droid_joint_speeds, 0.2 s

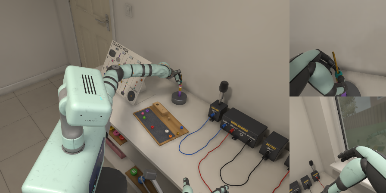R joints -1 130 36 137 -144 32 -29, 434 -111 438, 36 82 -44, 93 -30 21, 81, tips 13 -10 103, 18 89 104, 3 90 105. L joints -13 89 10 69 75 -42 99, 418 778 141, 57 -5 -82, -9 -100 0, 5, tips 15 -25 90, 15 -50 92, 5 -37 55. Torso joints 224. Base. Camera 318 -456 981, -8 78 -62, 99 10 0

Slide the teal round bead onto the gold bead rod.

[0.00, 0.00, 0.00, 0.00, 0.00, 0.00, 0.00, 0.00, 0.000, 0.000, 0.000, 0.000, 0.000, 0.000, 0.000, 0.000, 0.000, 0.00, 0.00, 0.00, 0.00, 0.00, 0.00, 0.00, 1.00, -0.001, 0.005, 0.001, -0.005, -0.002, 0.001, 0.000, 0.000, 0.000, 0.000, 0.000, 0.000, 0.00]
